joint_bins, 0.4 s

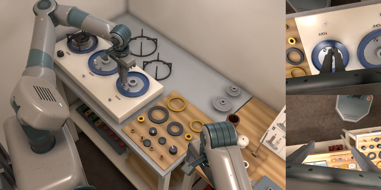R joints 124 54 -91 123 -59 100 -108, 432 -261 274, 0 0 -100, 0 100 0, 128. L joints 120 70 -115 127 -80 87 -109, 450 377 106, 0 0 -100, -28 96 0, 8. Torso joints 646. Base. Camera 108 -522 1135, 28 58 -77, 90 -44 0

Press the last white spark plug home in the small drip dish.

128 128 128 128 128 128 128 255 128 127 128 128 128 127 129 1 128 128 128 128
